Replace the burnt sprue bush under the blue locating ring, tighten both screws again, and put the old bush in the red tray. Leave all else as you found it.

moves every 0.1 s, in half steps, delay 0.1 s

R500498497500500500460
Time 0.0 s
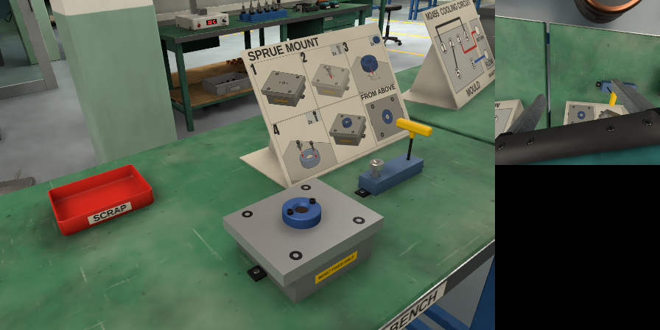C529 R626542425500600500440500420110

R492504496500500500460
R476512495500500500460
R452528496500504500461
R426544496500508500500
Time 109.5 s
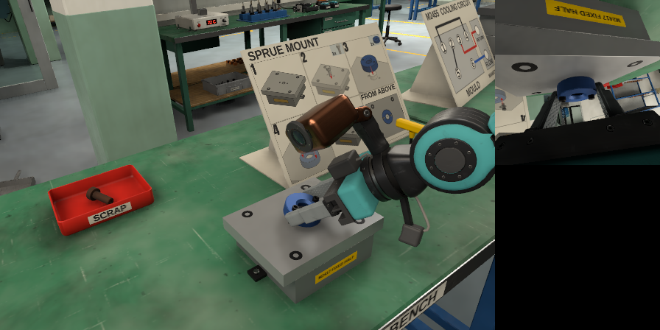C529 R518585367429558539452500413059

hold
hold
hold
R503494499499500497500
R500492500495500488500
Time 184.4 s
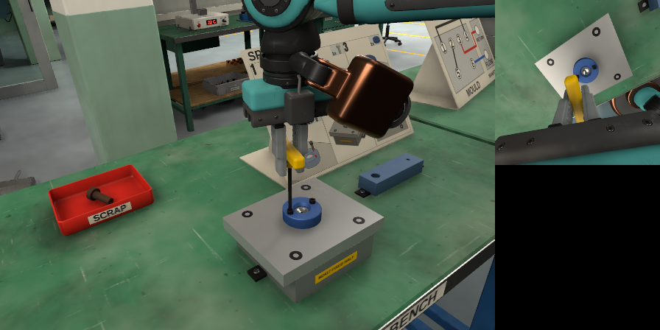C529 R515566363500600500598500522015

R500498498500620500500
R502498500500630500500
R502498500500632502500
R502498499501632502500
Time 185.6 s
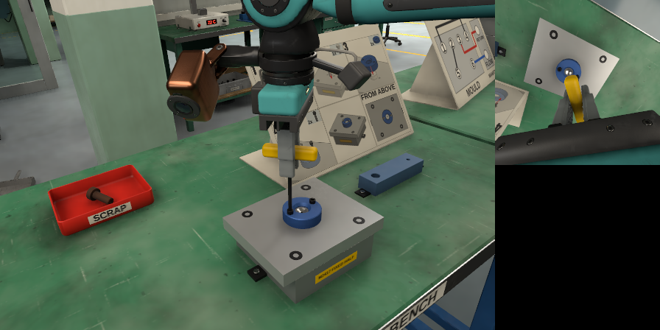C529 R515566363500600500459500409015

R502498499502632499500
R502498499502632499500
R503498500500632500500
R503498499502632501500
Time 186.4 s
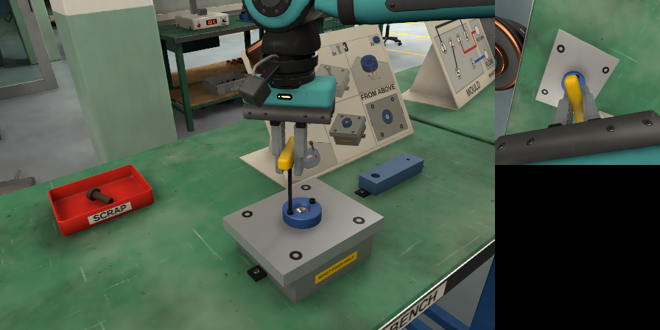C529 R515567363500600500409500541015

R502498499500612500500
R502498499500590500500
R501498498500574500500
R501498498500568500500
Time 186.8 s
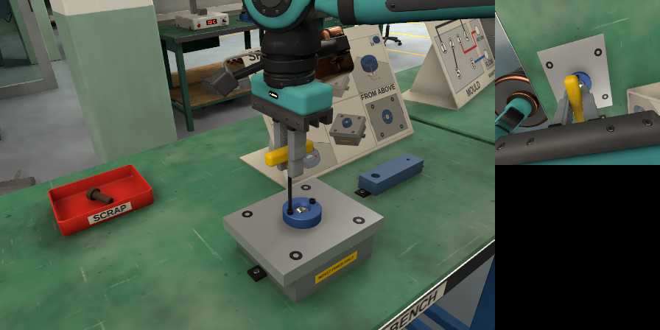C529 R515567363500600501451499587015

R501498498500566500500
R503498499498566499500
R502498499498566501500
R502498498498566502500
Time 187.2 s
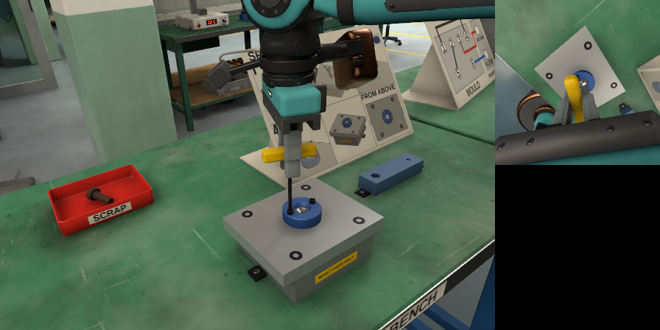C529 R515567363500600501488499599015

R502498498500554500500
R502498498500540500500
R502498500500528500500
R502498500500526500500
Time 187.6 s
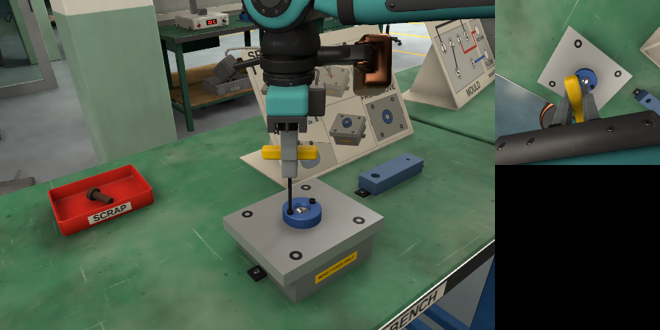C529 R515567363500600500518500598015

R502498500500526500500
R502498500500524500500
R502498500500518500500
hold
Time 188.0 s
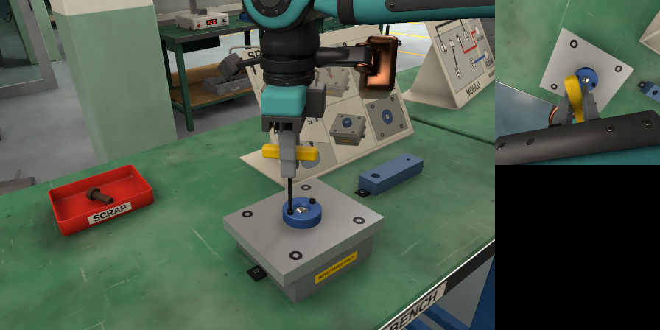C529 R515567363500600500529500596015

hold
hold
R502496499500494500500
R502492499500486500500
R502488499500486500500
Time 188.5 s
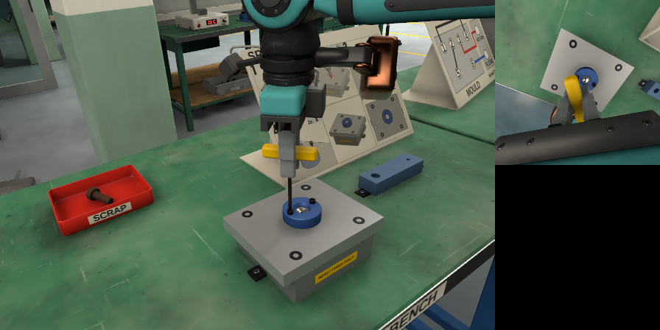C529 R515567363500600500528500596015

R502486499500484500500
R501486498500456502500
R502492500500420500500
R502496500500392500500
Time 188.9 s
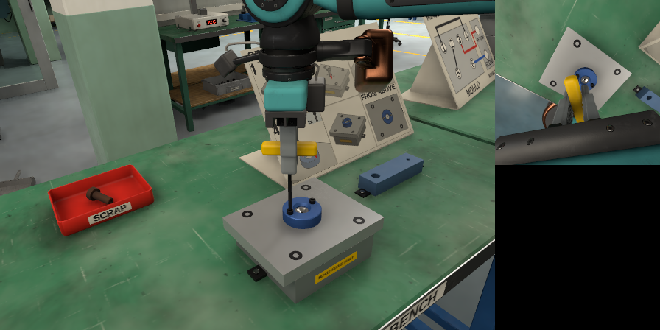C529 R515565363500600500512500599015

R502498500500382500500
R502498498502378500500
R503498499502384501500
R503500499502418501500
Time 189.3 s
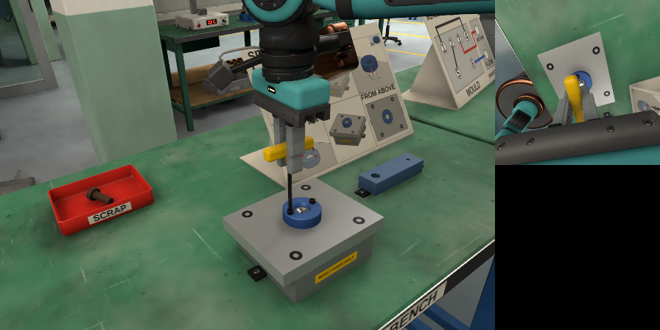C529 R515565363500600500438500579015

R503504500
R503506500499486501500
R502506499
hold
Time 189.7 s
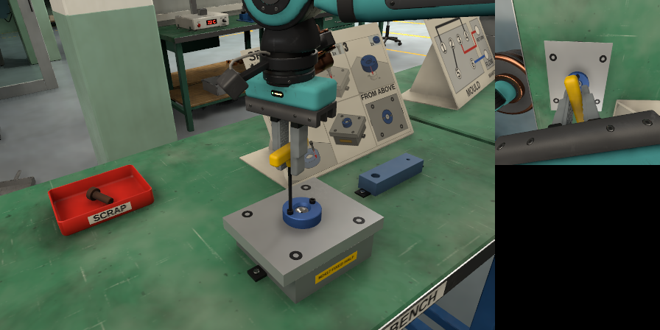C529 R515566363500600500425500566015

R502502499500500500500
hold
hold
hold
R502498499500508500500
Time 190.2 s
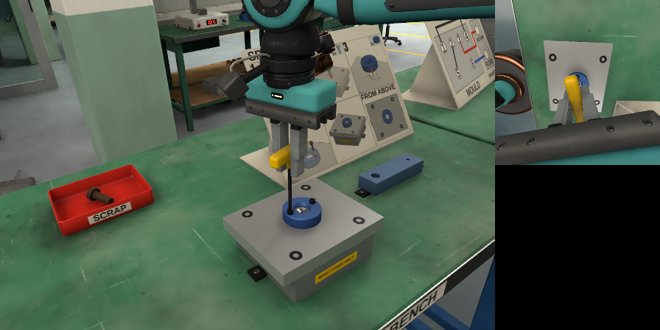C529 R515567363500600500425500566015

R502498499500518500500
R502498499500534500500
R501498499499548501500
R501498499499558501500
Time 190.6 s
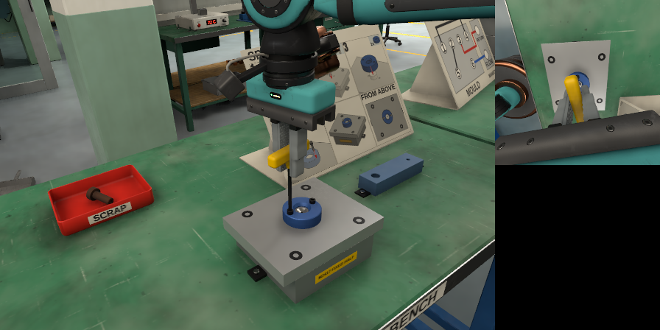C529 R515567363500600501436500577015

R501498498500562500500
R501498498500552500500
R501498498500540500500
R503498499500492500500
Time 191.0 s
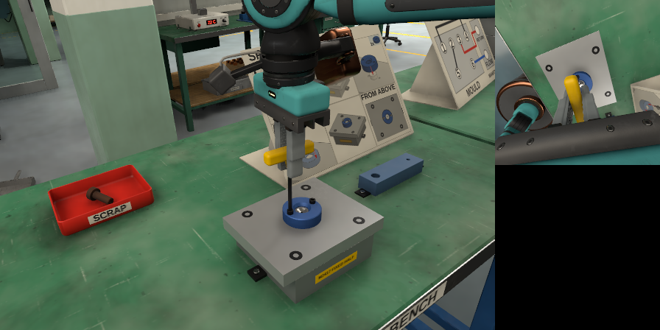C529 R515567363500600500458500591015

hold
hold
hold
hold
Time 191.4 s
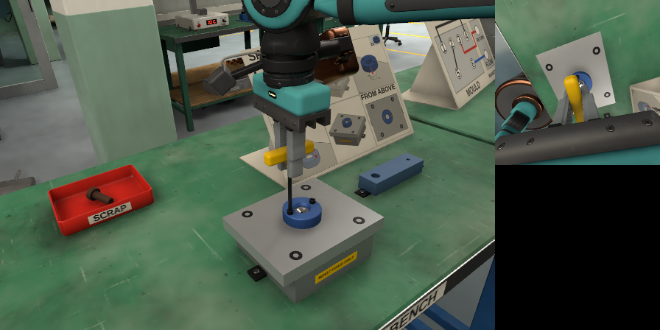C529 R515567363500600501453500588015

R501494498500492500500
R501490498498486499500
R501488498
R503486499497492501500
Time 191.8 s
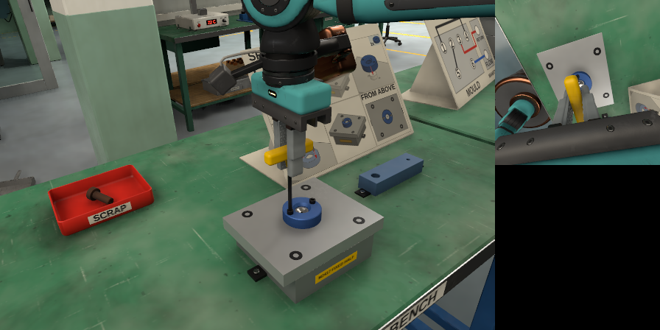C529 R515566363500600500448500585015

R510476506
R521466515500496500500
R547472538502484501500
R572484562502470501500
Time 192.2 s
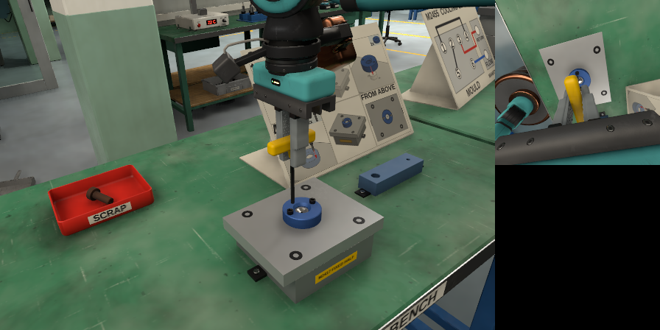C529 R517562365500600499446501584015

R593496581500452500500
R602500587500440500500
R604502590501428498500
R604504591503418500500
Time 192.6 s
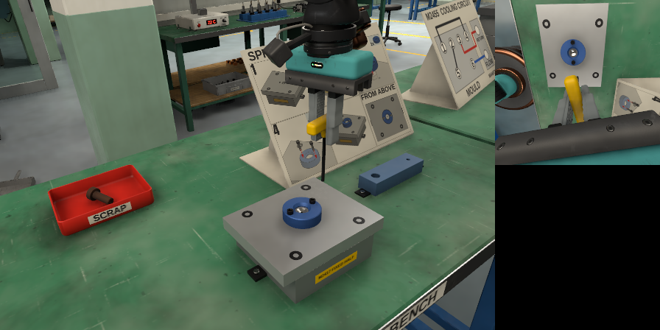C529 R534562380500600499421501561015

R607502591503412500500
R607502590503408501500
R606502591502408499500
R605502591502408499500
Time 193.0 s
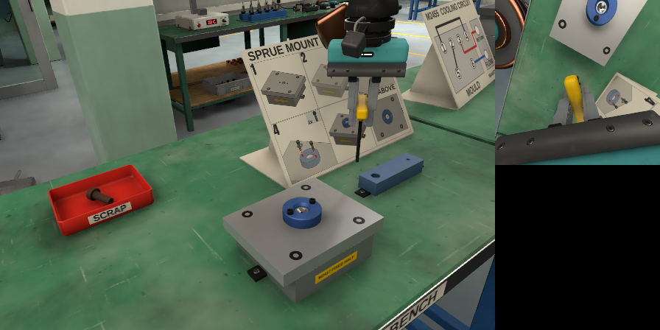C529 R549562393500600500402500520015

R605502590500412500500
R606502590500418500500
R605502588500428500500
R602506588502438500500
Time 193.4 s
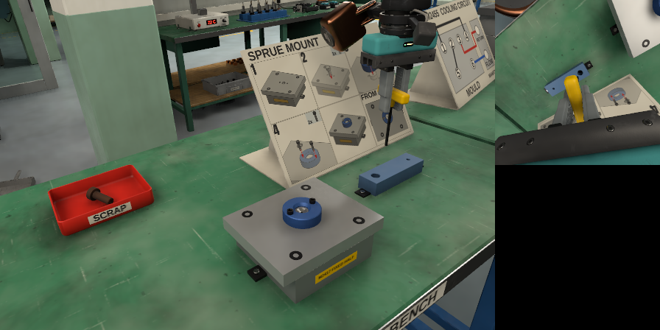C529 R567563409500600499405499469015

R591520576503454499500
R574538562501470498500
R550556541
R528566523
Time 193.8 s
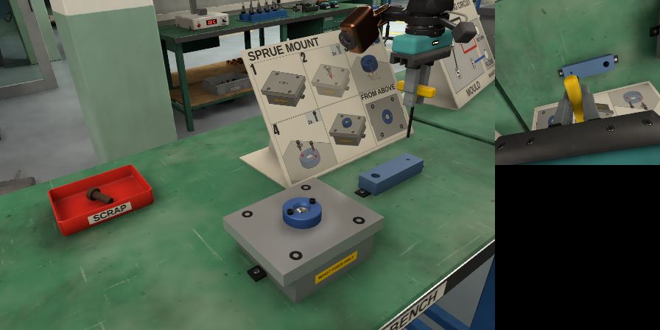C529 R582569423500600499416499445015

R513562509
R504550500
R501528498
hold
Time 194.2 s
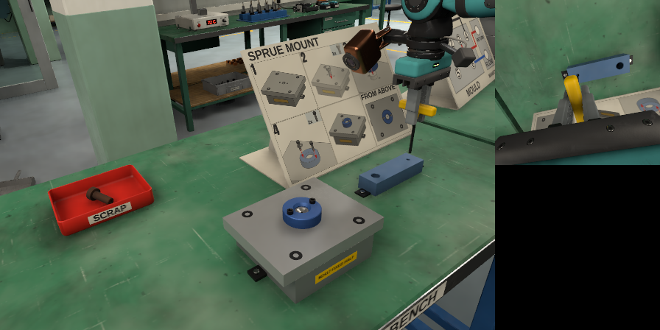C529 R584578424500600499417500445015

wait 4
R500498496
R499498494
hold
hold
